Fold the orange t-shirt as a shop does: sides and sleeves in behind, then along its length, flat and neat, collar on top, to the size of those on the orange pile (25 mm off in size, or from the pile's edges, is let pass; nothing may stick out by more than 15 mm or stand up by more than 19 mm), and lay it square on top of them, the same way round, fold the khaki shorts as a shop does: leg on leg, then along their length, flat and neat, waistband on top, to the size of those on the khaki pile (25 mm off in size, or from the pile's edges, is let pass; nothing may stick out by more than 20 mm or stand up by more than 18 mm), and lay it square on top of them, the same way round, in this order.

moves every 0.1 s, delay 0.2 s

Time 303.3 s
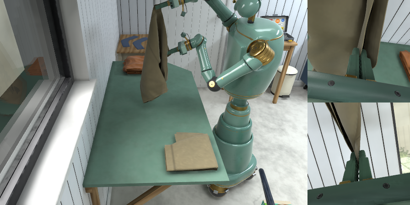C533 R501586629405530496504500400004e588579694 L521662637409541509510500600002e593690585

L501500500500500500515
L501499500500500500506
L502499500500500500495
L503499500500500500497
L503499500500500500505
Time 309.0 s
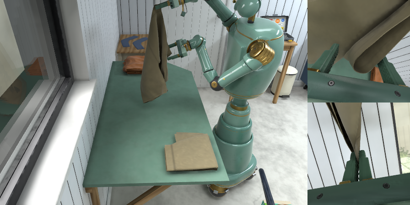C533 R501586629405530496504500400004e588579694 L521664639409541509485448584075e599693592

hold
hold
hold
hold
hold
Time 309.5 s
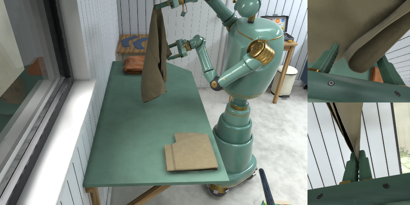C533 R501586629405530496504500400004e588579694 L521664639409541509485448584075e599693592

hold
hold
hold
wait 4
L501499500500500500485
hold
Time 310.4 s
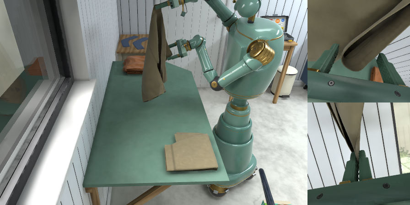C533 R501586629405530496504500400004e588579694 L521664639409541509485448584075e599693592

hold
L500500500
L500500500500500500487
hold
hold
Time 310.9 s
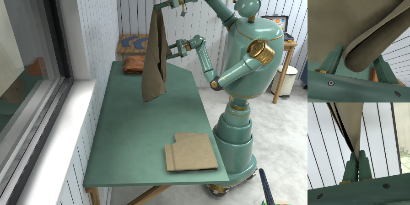C533 R501586629405530496504500400004e588579694 L521664639409541509485448584048e599693592

hold
L500499501500500500490
L500499501500500500490
L501499500500500500497
L501499500
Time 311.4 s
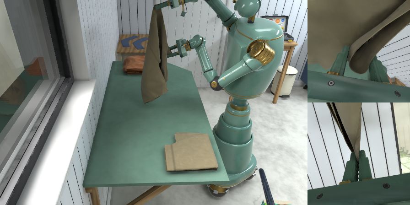C533 R501586629405530496504500400004e588579694 L520664639409541509485448584037e599692593

hold
hold
L500499500500500500490
hold
L500500501500500500490
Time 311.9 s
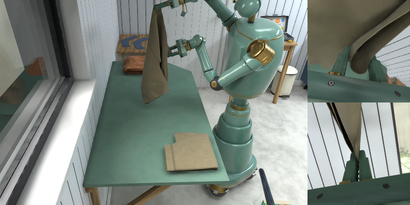C533 R501586629405530496504500400004e588579694 L520664639409541509485448584024e599692593

L500500501500500500490
L500499501500500500493
L500499500501500500493
L500500500500500500495
hold
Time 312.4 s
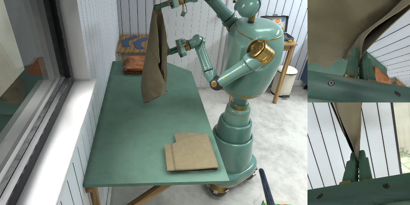C533 R501586629405530496504500400004e588579694 L520664639409541509484448584005e599692593

hold
hold
hold
hold
hold
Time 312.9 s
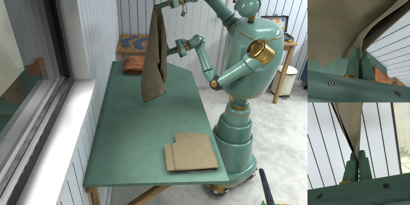C533 R501586629405530496504500400004e588579694 L520664639409541508484448584003e599692593

hold
hold
hold
hold
hold
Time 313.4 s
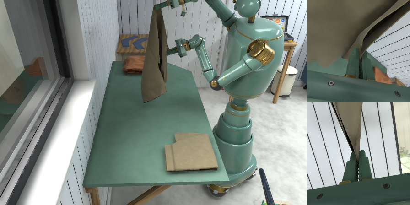C533 R501586629405530496504500400004e588579694 L520664639409541509484448584003e599692593

hold
hold
hold
hold
hold
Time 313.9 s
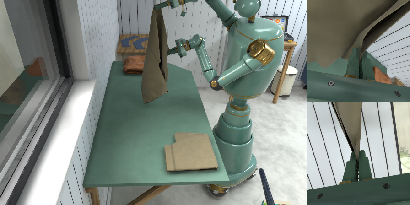C533 R501586629405530496504500400004e588579694 L520664639409541508484448584003e599692593

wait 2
R501499500495501496500
R501500500489502492500
R501500500486502490500 L501499500501500500500
R501500501486502490500
R501500501487501490500 L500500500
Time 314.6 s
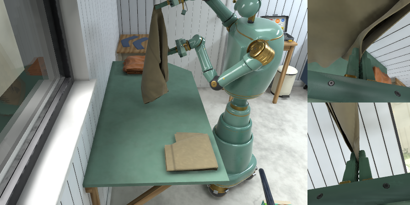C533 R501587629408538494502489401004e587580694 L520664639409541509484448584003e599692593

R501499501487501490500
R501499501486502490500
R501500501486502490500
R501499501486502490500
R502499501486502490500
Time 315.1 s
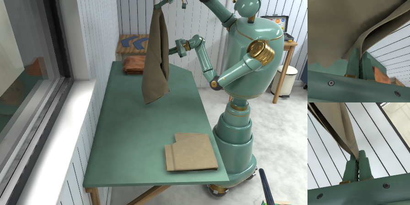C533 R501587629416553485494464407004e584583695 L520664639409541509484447584003e599692593

R502499500487502490500 L501500499500501501500
R501499501487502490500
R501500500486501490500
R501500501486501490500
R502499501487501490500
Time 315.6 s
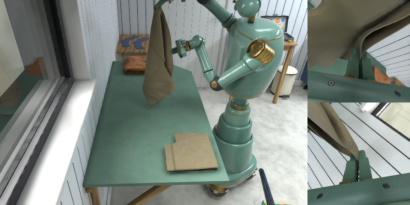C533 R502587630427563473482444419004e582585695 L520664639409540510486447584003e599692592

R502499501487500491500
R502500500486500491500 L501500499
R501500501486500491500
R501500501487500490500
R501500501487500490500
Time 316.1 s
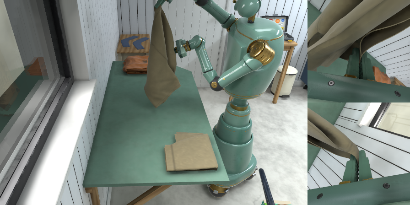C533 R502588630439566457469429436004e580589697 L520664639409540510486447584003e599693592

R501500500487500491500
R501499501486500491500
R502499502486500491500 L501500500
R502500502487499491500
R502500501487499491500 L500500499
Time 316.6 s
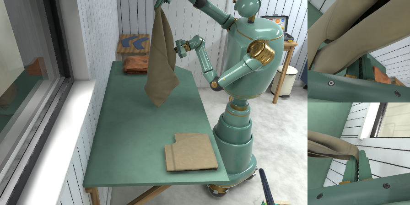C533 R502588631450563440456423455004e577593700 L520664639409540510486447584003e599693592

R501499501486500490500
R501499501485500490500
R502500501485499489500 L501500500
R502500502485499489500
R502500501485499489500 L501500499
